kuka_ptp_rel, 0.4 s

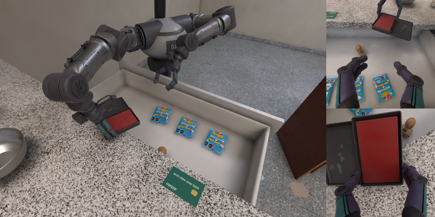R joints 120 32 -40 33 30 -98 -46, 347 -436 179, -4 29 -96, 100 -3 -5, 67, tips 0 -40 96, 8 38 97, -8 39 97. L joints 112 -5 79 88 87 28 -57, 307 -214 213, 22 -78 -59, -96 -28 0, 44, tips 0 28 96, 8 -27 97, -8 -27 97. Torso joints 220. Camera 677 -477 545, -57 42 -71, 58 82 1

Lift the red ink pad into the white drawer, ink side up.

R: PTP_REL {A1 -4.34, A2 -4.25, A3 4.50, A4 -5.56, A5 -3.16, A6 -4.66, A7 -13.45}
R: GRIP(51.3)
L: PTP_REL {A1 -0.12, A2 -0.12, A3 -0.04, A4 -0.22, A5 0.06, A6 -0.14, A7 -0.45}
L: GRIP(46.0)
